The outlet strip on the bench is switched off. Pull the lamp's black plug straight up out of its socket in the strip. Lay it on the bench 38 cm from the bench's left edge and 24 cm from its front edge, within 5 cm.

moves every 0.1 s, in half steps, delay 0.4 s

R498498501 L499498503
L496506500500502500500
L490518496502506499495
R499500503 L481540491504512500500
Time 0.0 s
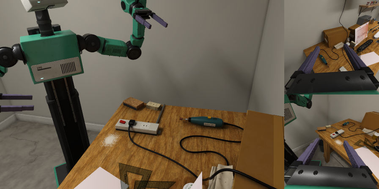C528 R392592421583531546548503412080e303600448 L516539478554534423420492440080e482584555

L471564484508520499491
L465584478511526500500
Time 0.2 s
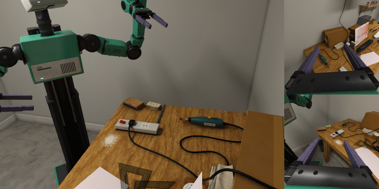C528 R392592421583531546548503412080e303600448 L516540478553534423420492441080e482584555

L459596476511530500495
L458600477513532499500
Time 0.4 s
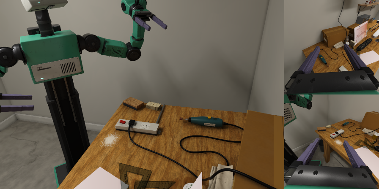C528 R392592421583531546548503412080e303600448 L515544476550535421418493444075e480588554

L458602477513532499496
L458602477513532501500
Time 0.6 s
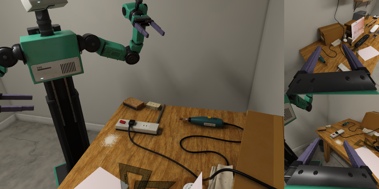C528 R392592421583531546548503412080e303600448 L511553474543538418413495451071e477594553

L458602477513532501496
L456602478513532499500
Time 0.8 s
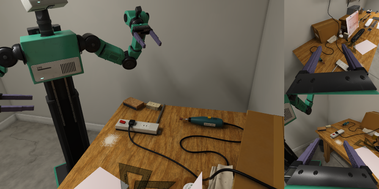C528 R392592421583531546548503412080e303600448 L507564471534542416408497462066e472602553

L456602478513532499495
L458600479513532501500
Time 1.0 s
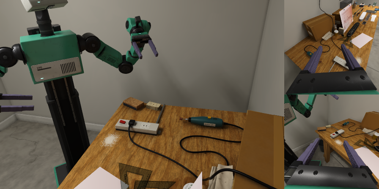C528 R392592421583531546548503412080e303600448 L503575469524545414404499473062e466607554

L458600479513532501496
L459602480513532499500
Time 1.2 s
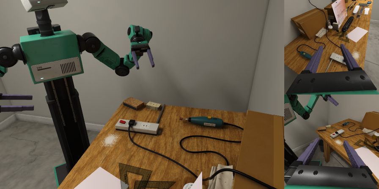C528 R392592421583531546548503412080e303600448 L498586466514549414401501484058e461611554

L459602480511530500496
L460596482511530500500e489510494
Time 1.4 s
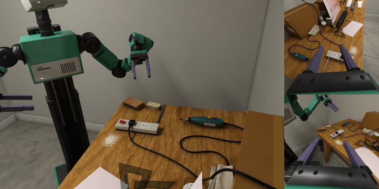C528 R392592421583531546548503412080e303600448 L494597463504553416400501496053e458613555

L463588483511528500500e495508489
L470570487508522499500
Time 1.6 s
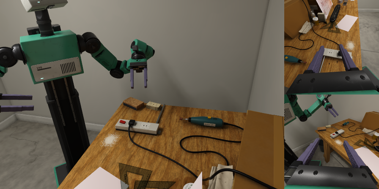C528 R392592421583531546548503412080e303600448 L489608461494557418400501508049e455614556

L482546493506514499500
L488524498504508498500
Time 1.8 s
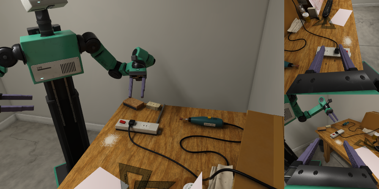C528 R392592421583531546548503412080e303600448 L485619458485560422402501519045e454615556

hold
L499500503
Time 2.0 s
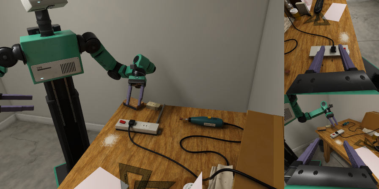C528 R392592421583531546548503412080e303600448 L482627457479563425404500527045e454616555

hold
hold
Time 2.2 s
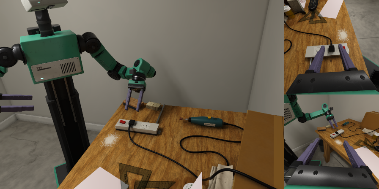C528 R392592421583531546548503412080e303600448 L480630456477564427405500531045e454616554

hold
hold
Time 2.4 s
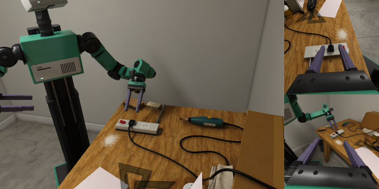C528 R392592421583531546548503412080e303600448 L480630456477564427405500531045e454616555

L499496503
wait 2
L499500503
L500506500
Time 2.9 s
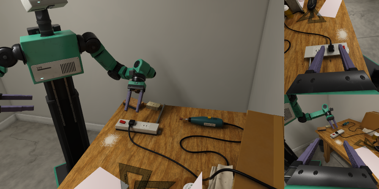C528 R392592421583531546548503412080e303600448 L480630456477564427405500531045e454615554

L498516496
L497532488500498500500
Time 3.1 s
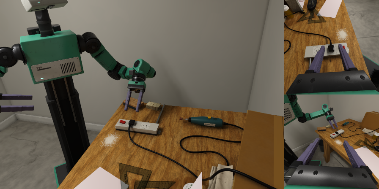C528 R392592421583531546548503412080e303600448 L480630456477564427405500531045e454615555

L497542484
L497538484
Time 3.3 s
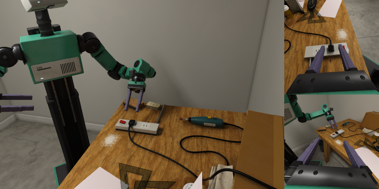C528 R392592421583531546548503412080e303600448 L480630456477564427405500531045e454616555

L497530484
L496520486
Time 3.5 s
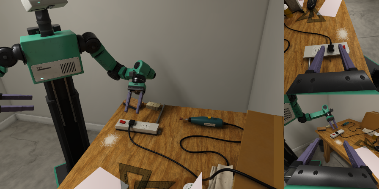C528 R392592421583531546548503412080e303600448 L480634455477564427405500530045e453616554

L496514491
L497506497
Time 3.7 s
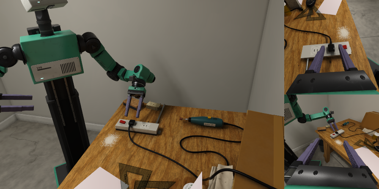C528 R392592421583531546548503412080e303600448 L480638453477564427405500530045e452617553

hold
hold
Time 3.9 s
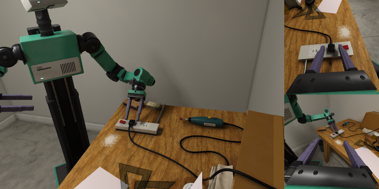C528 R392592421583531546548503412080e303600448 L480641451477564427405500530045e452617552

R499498503 L499498503500500500460
L501498502500500500460
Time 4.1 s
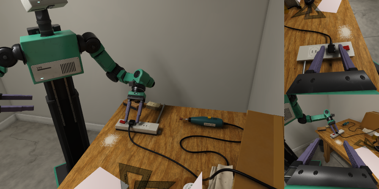C528 R392592421583531546548503412080e303600448 L480642450477564427405500530045e452618552

L500500500500500500460
L498500501500500500472
hold
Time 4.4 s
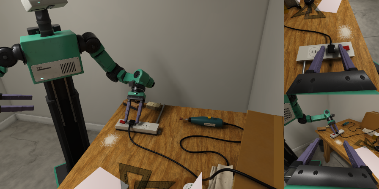C528 R392592421583531546548503412080e303600448 L480642450477564427405500530045e452618552

hold
hold
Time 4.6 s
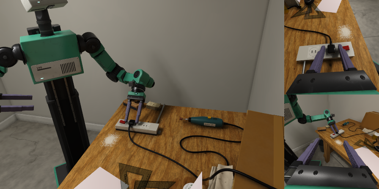C528 R392592421583531546548503412080e303600448 L480642450477564427405500530025e452618552

hold
L498494501
